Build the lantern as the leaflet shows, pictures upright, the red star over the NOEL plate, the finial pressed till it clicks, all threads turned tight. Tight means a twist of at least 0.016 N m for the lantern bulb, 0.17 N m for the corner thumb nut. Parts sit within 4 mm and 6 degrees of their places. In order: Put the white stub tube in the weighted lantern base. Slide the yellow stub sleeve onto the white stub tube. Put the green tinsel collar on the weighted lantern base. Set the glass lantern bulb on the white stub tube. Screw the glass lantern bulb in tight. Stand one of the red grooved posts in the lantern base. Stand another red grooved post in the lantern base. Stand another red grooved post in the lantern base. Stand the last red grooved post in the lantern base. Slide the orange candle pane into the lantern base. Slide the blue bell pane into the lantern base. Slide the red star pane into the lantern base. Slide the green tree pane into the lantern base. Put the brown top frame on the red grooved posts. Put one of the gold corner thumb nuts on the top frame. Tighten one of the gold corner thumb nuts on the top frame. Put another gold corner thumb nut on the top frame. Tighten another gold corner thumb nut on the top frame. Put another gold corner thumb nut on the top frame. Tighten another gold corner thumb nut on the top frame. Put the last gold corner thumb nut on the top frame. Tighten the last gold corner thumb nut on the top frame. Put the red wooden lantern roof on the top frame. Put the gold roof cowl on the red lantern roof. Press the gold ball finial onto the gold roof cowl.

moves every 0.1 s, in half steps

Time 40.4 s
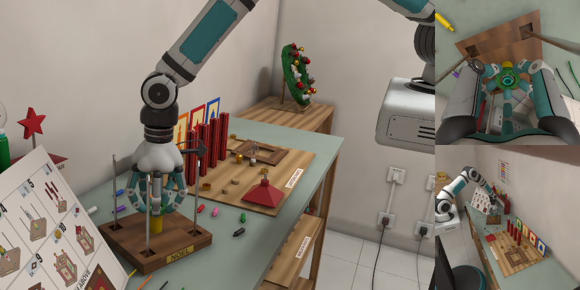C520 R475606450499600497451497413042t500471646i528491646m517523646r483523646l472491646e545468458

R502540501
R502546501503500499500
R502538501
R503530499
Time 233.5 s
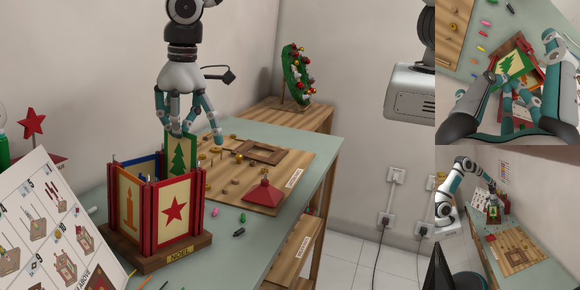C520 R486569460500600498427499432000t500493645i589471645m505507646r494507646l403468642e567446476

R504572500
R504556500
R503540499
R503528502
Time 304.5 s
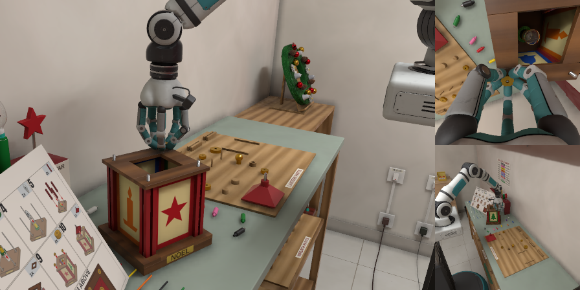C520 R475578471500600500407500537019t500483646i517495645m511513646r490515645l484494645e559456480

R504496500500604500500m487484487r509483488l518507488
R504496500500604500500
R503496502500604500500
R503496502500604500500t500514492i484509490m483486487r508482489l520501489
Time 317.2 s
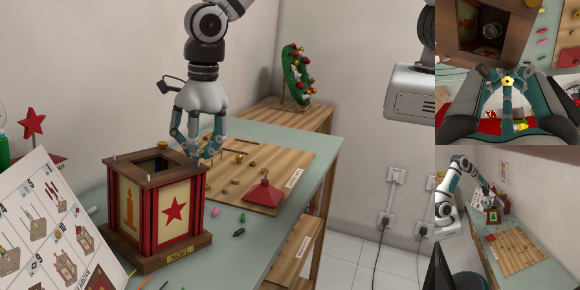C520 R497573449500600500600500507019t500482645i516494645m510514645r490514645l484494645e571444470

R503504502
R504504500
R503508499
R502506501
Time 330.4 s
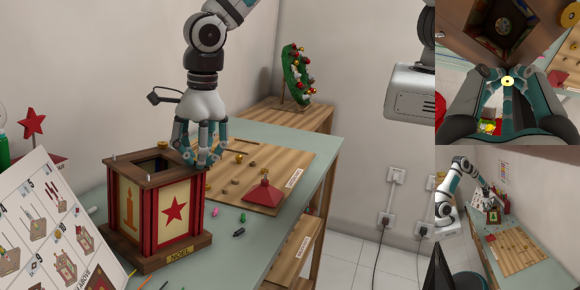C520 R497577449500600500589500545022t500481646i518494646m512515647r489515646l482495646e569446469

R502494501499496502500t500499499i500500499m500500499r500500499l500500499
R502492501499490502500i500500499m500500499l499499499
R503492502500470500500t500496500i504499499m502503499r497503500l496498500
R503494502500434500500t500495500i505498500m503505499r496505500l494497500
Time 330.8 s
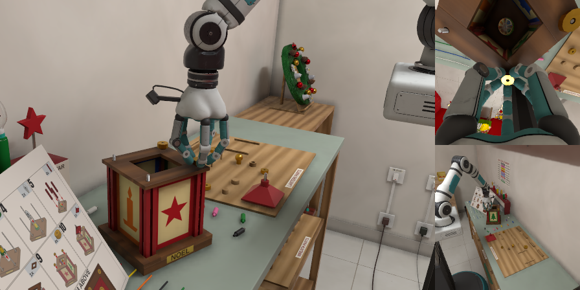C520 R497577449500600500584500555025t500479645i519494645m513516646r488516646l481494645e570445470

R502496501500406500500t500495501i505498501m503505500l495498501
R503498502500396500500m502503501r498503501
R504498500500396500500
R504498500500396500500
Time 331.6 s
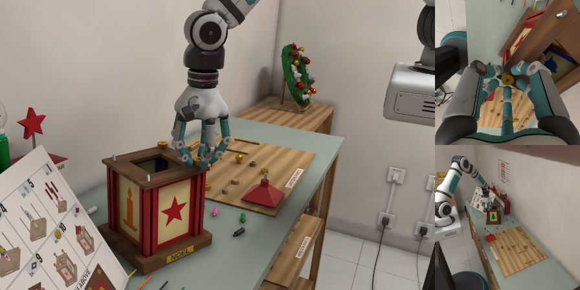C520 R497577449500600500451500587036t500475646i524492646m516521646r485521647l476492646e570445470

R502496501500394500500
R502498501500394500500
R503498502500396500500
R503498502500396500500
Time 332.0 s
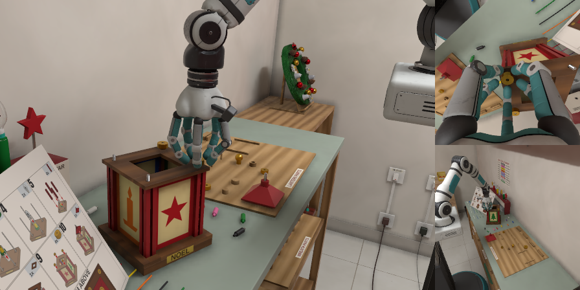C520 R497577449500600500407500537036t500475646i524492646m516521646r485521647l476492646e570445470

R502498501500394500500
R503498499500394500500
R503496499500396500500
R503496502500396500500
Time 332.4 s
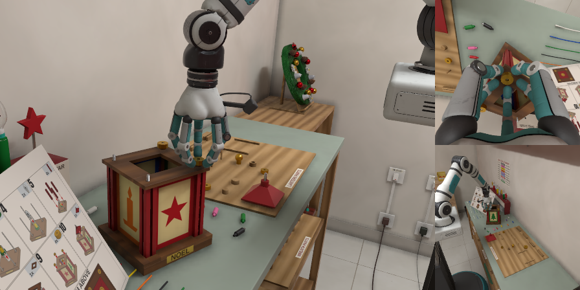C520 R497577449500600500408500461036t500475646i524492646m516521646r485521647l476492646e570445469

R503498502499394502500
R503498502499394502500
R502498501500396500500
R502496501502396501500
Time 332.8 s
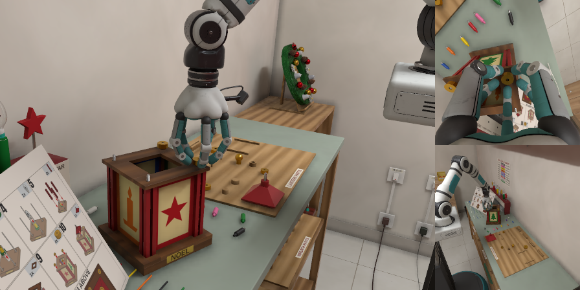C520 R497576449500600500471500404036t500475646i524492646m516521646r485521647l476492646e570445470

R503498499500394500500
R504498500500394500500
R503500502500396500500
R503500502499396502500
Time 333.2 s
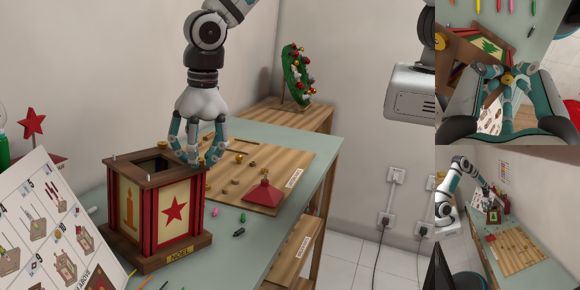C520 R497577449500600500547500412036t500475646i524492646m516521646r485521647l476492646e570445469

R502500501499396502500
R502500501500394500500
R502500501500394500500
R504500500500396500500
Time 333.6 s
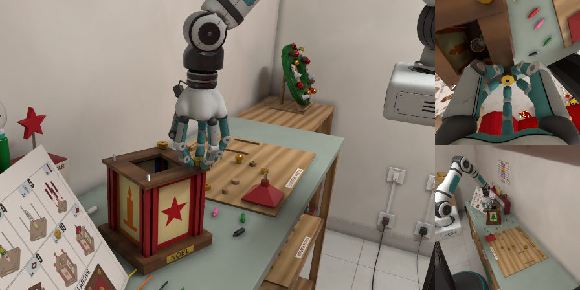C520 R496577449500600500595500470036t500475646i524492646m516521646r485521647l476492646e569445469

R504498500499418502500
R503498502499460502500
R502498501500490500500
R502498501
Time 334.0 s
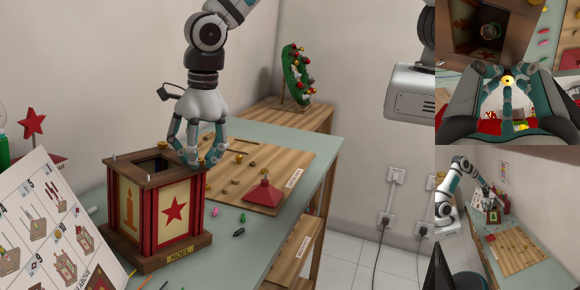C520 R497577449500600500600500507036t500475646i524492646m516521646r485521647l476492646e569445469

hold
Rt500503500i498501500m498498500r502497500l502501500
Rt500504500i496502500m497497500r503496500l504501500
Rt500504500m497496500r503496500
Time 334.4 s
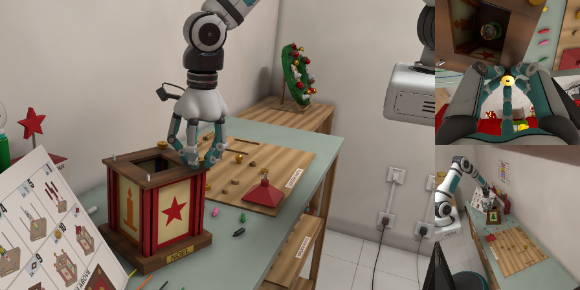C520 R497577449500600500600500507030t500478646i522493646m514519647r487518647l478493646e569445469

R503498502500502500500t500504500i496502500m497496500r503496500l504501500
R503498502500512500500t500504500i496501500m497496500r503496500l504501500
R503498502500530500500t500504500i496501500m497496500l504501500
R503498499500556500500t500501499i497501499m498497498r502497498l503501499
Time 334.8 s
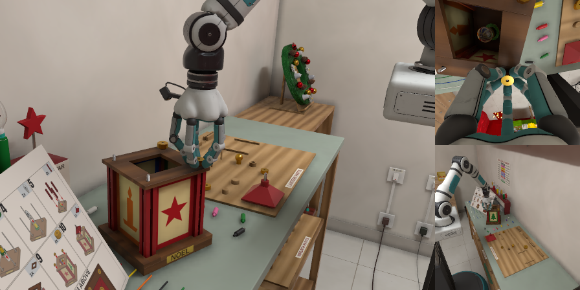C520 R497577449501600500600499491022t500481647i518494647m512515647r489515647l481494647e569445470

R503498499500584500500t500507496i490504494m493491494r507490493l510503494
R502500501502602501500t500513492i482506488m488485488r511483487l518505488
R502498501502606501500t500515492i480507487m487484487r512482487l519506488
R502496501499608502500l518505489
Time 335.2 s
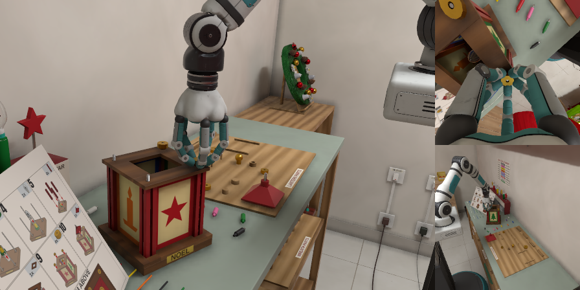C520 R497578449500600500568500426019t500482645i517494645m510514645r491514645l483495645e569446469

R502496501499608502500i482508488r511483488l518504489
R503496502500608500500
R502496501500608500500
R502496501500608500500
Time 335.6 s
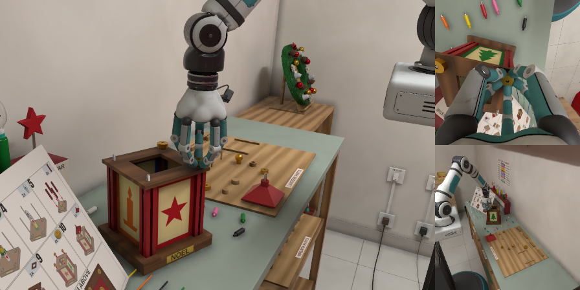C520 R497578449500600500504500400019t500482645i517494645m510514645r490514645l483495645e569445469

R503496502500608500500
R503496502500608500500
R503496502500608500500
R503496502500606500500
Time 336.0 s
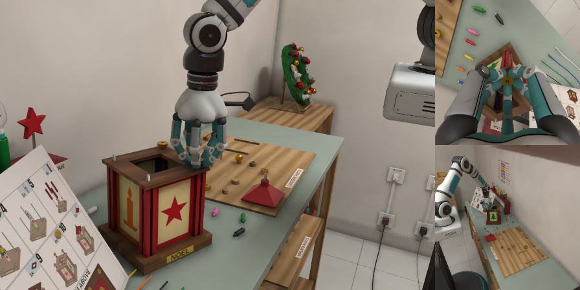C520 R497578449500600500425500434019t500482645i517494645m510514645r490514645l483495645e569446469

R504496500499606502500l518503489
R504496500499608502500
R504496500498608499500
R502496501498608499500m490484488r511483488
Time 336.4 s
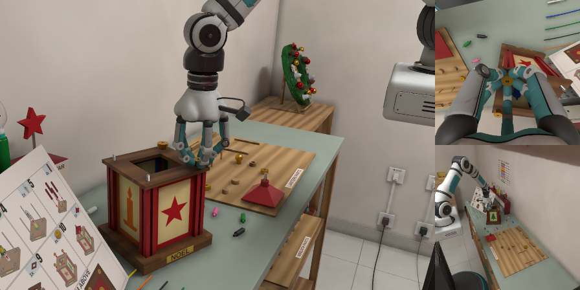C520 R497578449500600500400500508019t500482645i517494645m510514645r490514645l483495645e569445469

R502496501500608500500
R504496500500608500500
R504496500500608500500
R503496499500608500500
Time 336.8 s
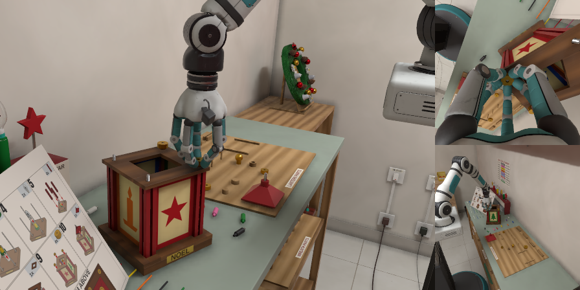C520 R497578449500600500436500577019t500482645i517494645m510514645r490514645l483495645e569446469

R503496499500608500500
R503496499499608502500
R503496499499608502500
R503496499500608500500
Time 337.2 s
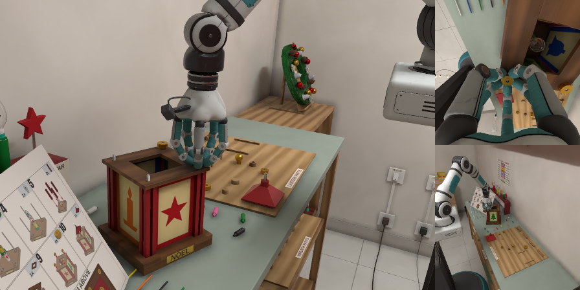C520 R497578449500600500500500600019t500482645i517494645m510514645r490514645l483495645e569446469

R503496499500608500500t500514492i482508488m490484489r510483488l519502489
R503496499500606500500
R503496499500606500500
R502498501500602500500
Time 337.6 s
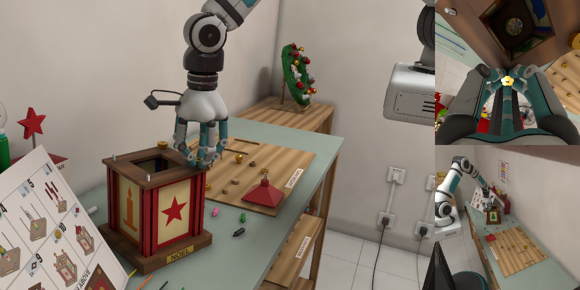C520 R497578449501600500578500563019t500482645i517495645m510514645r490513645l483494645e569446469

R502496501500568500500
R503496499502528501500
hold
hold
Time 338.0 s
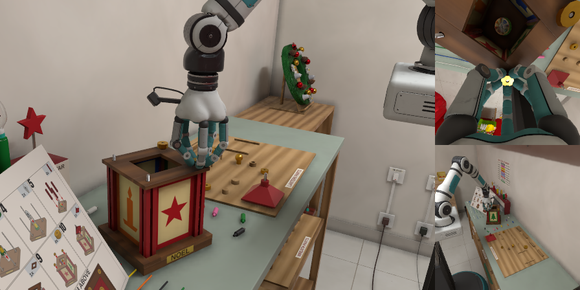C520 R497578449500600500589500545019t500482645i517495645m510514645r490513645l483494645e569446469

Rt500511494i485506491m492487492r509487491l515503492
Rt500504498i494503497m497495497r504495497l506501497
R502496501499498502500t500499500i501500500m500501500r499500500l500499500
R502494501499496502500l499500500
R502492501500492500500t500499500m500500499r499500500
R502492501500482500500i500500499m500500499r500500499l500500499
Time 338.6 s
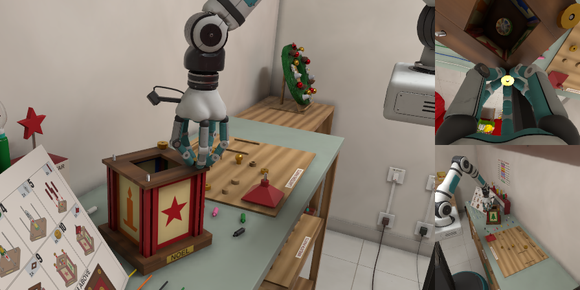C520 R497577449500600500588500548023t500480646i519494646m511516646r488515646l482494646e569445469

R502494501500450500500t500498499i502499499m501501499r499502499l498499499
R503496502500416500500t500496500i504498500m503503500r498503499l496498500
R503498502500398500500m503503500r498503499
R503498502500394500500m502502500r498503500
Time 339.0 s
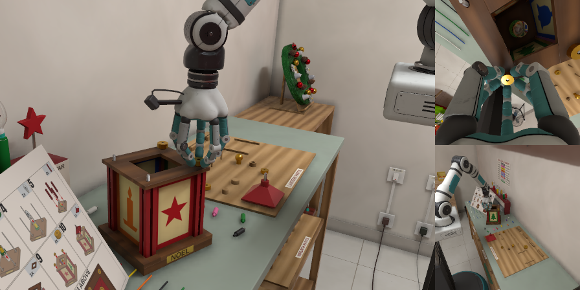C520 R497577449500600500551500586029t500477646i522493645m513519645r487517645l479493645e570445469

R503498502500394500500t500498501i502499501m501501501r499503501l498500501
R503496499500396500500m501501501l498500501
R503496499500396500500t500498501i502500501m501501501r499502501
R502498501500394500500
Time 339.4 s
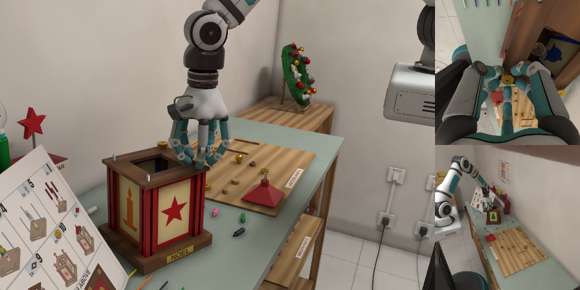C520 R497577449500600500476500597034t500475647i523492646m515520646r486520646l477492646e570445469

R503498502500394500500
R503498502500396500500m501501500l499500500
R503498502500396500500
R502498501500394500500
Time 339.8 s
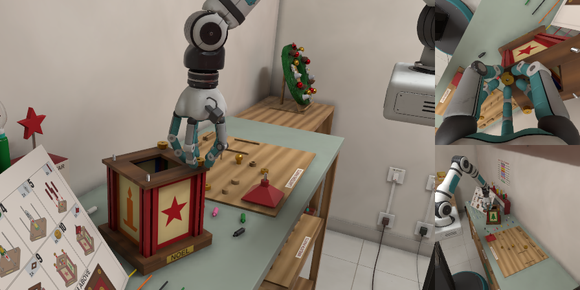C520 R497577449500600500415500553035t500475647i524493646m515521646r485521646l476492646e570445469

R502496501500394500500
R502496501500396500500
R503498502500396500500
R504498500500394500500
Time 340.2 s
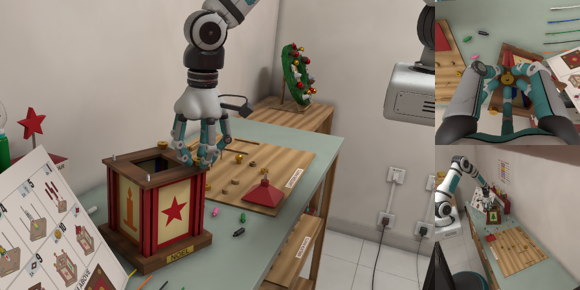C520 R497577449500600500403500478036t500475647i524493646m516521646r485521646l476492646e570445470

R503498499500394500500
R502496501500396500500
R503498502500396500500
R503498502500394500500
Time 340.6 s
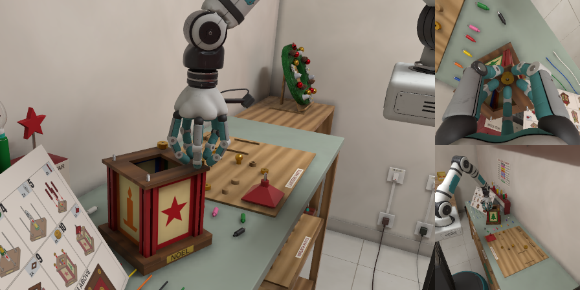C520 R497577449500600500446500416036t500475647i524493646m516521646r485521646l476492646e569445470

R503498499500394500500
R503496499500396500500
R503498502499396502500
R503500502499394502500
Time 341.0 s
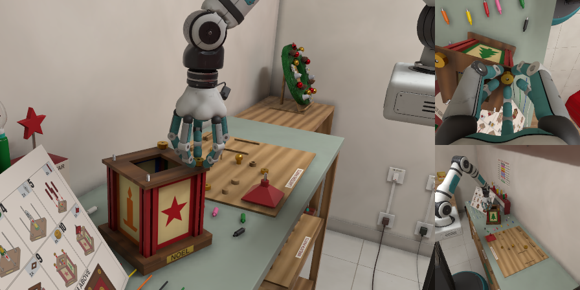C520 R497577449500600500511500401036t500475647i524493646m516521646r485521646l476492646e570445470

R503500502500394500500
R502500501502396501500
R502500501500396500500
R504500500500394500500
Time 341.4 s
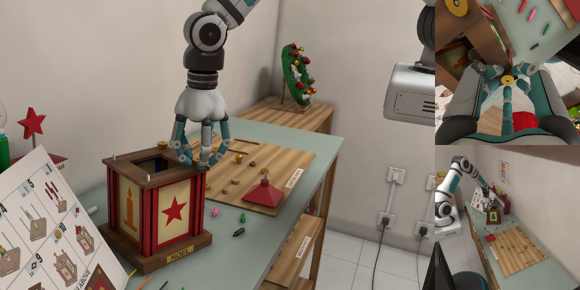C520 R497577449500600500584500445036t500475647i524493646m516521646r485521646l476492646e569445469

R503500502499394502500
R503498502499406502500
R502498501500444500500
R502498501500480500500
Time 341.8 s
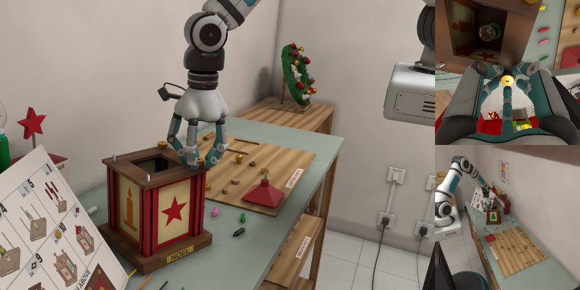C520 R497577449500600500600500505036t500475647i524493646m516521646r485521646l476492646e569445469

hold
hold
Rt500503499i498500500m499499500r501499500l501500500
Rt500506499i495501500m497496500r503496500l504501500
R503498499500502500500t500505500m495493500
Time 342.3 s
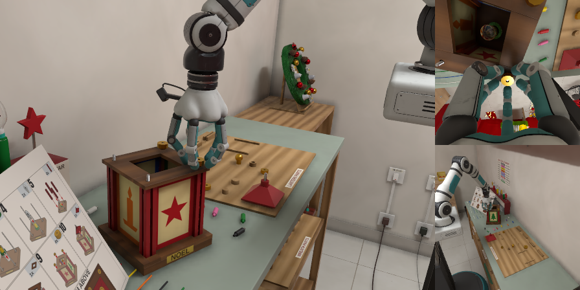C520 R497578449500600500600500507032t500477646i523493647m515520646r486520646l477492646e569445469

R503498499500506500500t500504500i495502500m497497500l504501500
R503498502500520500500t500504500i495502500m497496500r503496500l504501500
R503498502500542500500m499500500l504501500
R503498502500570500500t500499500r502497500l504501500
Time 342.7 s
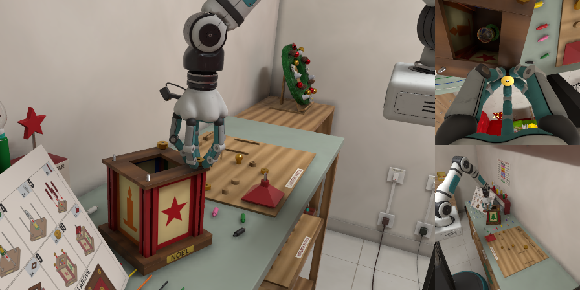C520 R497578449500600500600500490023t500481647i518494647m512516647r489516647l481494647e569446469

R504500500500594500500t500504498i493503496m495494496r503495497l506502497
R504500500500606500500t500510494i485505491m491487492r507489492l513504492
R503498499500608500500t500516491i479508486m487482487r512483487l520506487
R502498501500608500500i479508486
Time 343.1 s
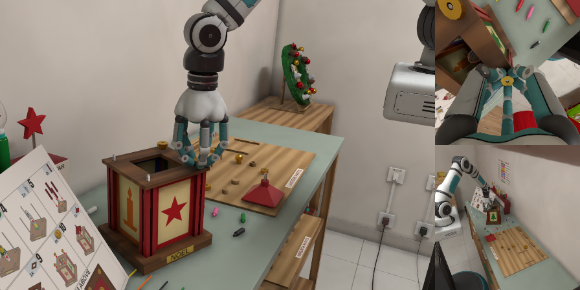C520 R497578449500600500574500433019t500482646i516493646m510514646r490515645l483494646e569446469

R502496501500608500500
R502496501500608500500i480509487r510484488
R503496499500606500500
R503496499500606500500
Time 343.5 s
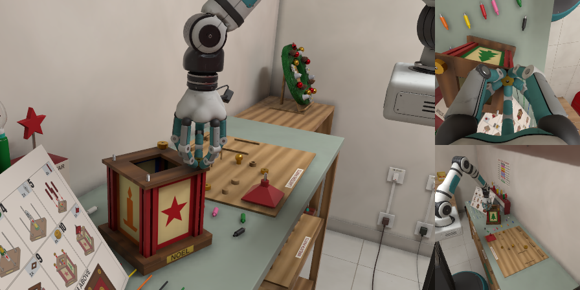C520 R497578449500600500494500400019t500483646i516493646m510514645r491515645l483494645e569446469

R502496501500608500500
R502496501500608500500
R502496501499608502500
R502496501499608502500
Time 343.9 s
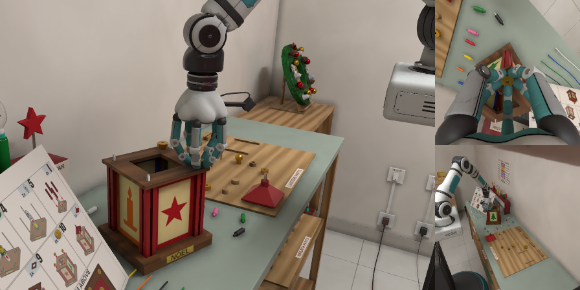C520 R497578449500600500425500434019t500483646i516493646m510514645r491514645l483494645e569446469

R502496501500608500500r509484489
R502496501500608500500
R502496501500608500500
R502496501500608500500
